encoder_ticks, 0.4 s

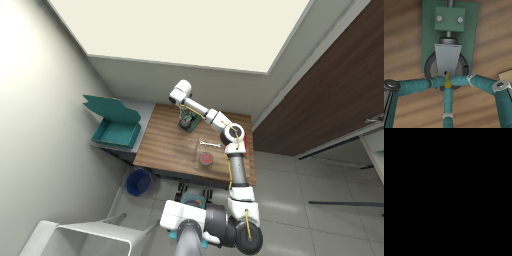R joints 103 -9 -86 62 96 -96 -151, 627 189 152, 0 0 -100, -74 -67 0, 8, tips 0 -11 199, 9 5 199, -8 5 200. Torso joints 301. Camera 108 15 969, 47 11 -87, 23 -97 0
3215,1951,1065,2752,3140,958,325,8,0,-11,199,9,5,199,-8,5,200,301

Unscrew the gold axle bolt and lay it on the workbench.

3220,2114,1076,2995,3161,953,437,0,0,0,195,-5,-2,193,5,-4,194,302
